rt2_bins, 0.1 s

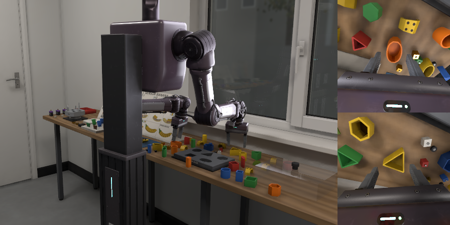R 573 -135 58, 17 5 -98, -29 96 0, 73. L 470 189 57, -4 17 -99, -98 -17 1, 59. Base. Camera -961 -956 556, 75 63 -19, 65 -76 1

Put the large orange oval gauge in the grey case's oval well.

0 128 128 126 128 128 128 86 128 128 126 128 128 128 119 128 128 128
